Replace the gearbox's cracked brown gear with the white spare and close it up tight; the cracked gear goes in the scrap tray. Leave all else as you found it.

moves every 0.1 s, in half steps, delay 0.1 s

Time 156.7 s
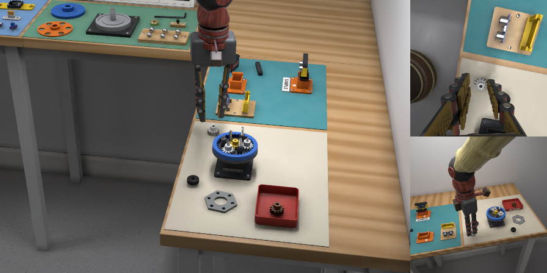C534 R508700575500600500600500510029e430568539

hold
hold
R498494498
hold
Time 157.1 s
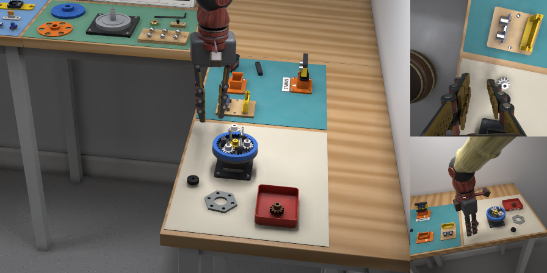C534 R508700575500600500600500510029e430568539

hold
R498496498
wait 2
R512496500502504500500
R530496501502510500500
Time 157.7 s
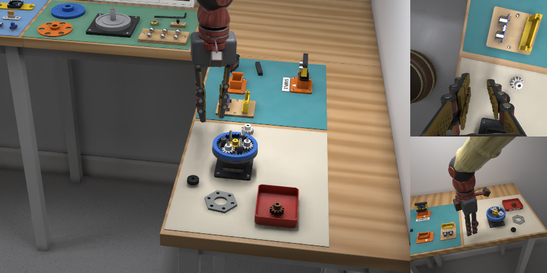C534 R508700575500600500600500510029e430568539

R553496500500518500500
R569498500500524500500
R571496499500524500500
R563496500500522500500
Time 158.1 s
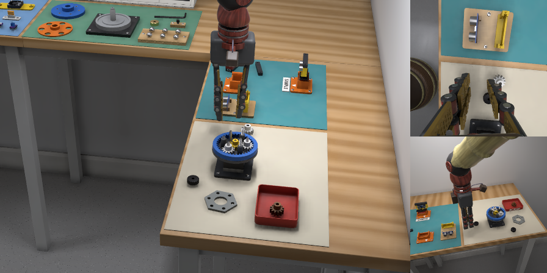C534 R520700575499600500600501496029e435575539

R543494498500516498500
R524496500500510498500
R510496500
hold
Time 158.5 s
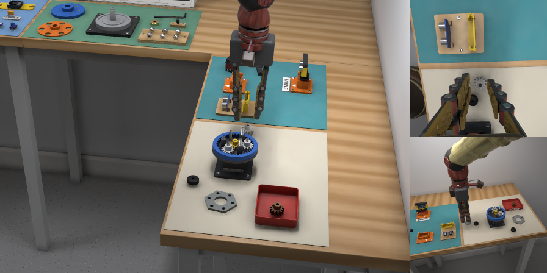C534 R529700575499600500599501486029e440584539

R498496498
hold
hold
R498504498500500498491
R498514498
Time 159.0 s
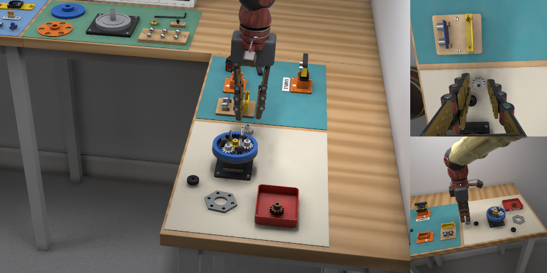C534 R529700575500600500599500486029e440585539

R496520497
R496518497
R496514497
R496510497
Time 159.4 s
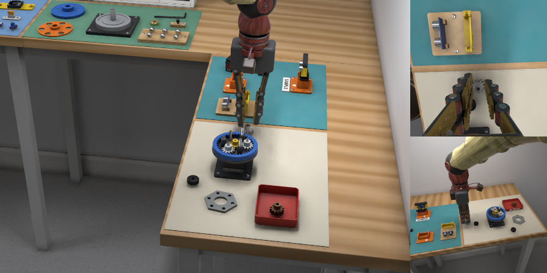C534 R529705575500600500599500486020e441587539

hold
Re506534503
hold
hold
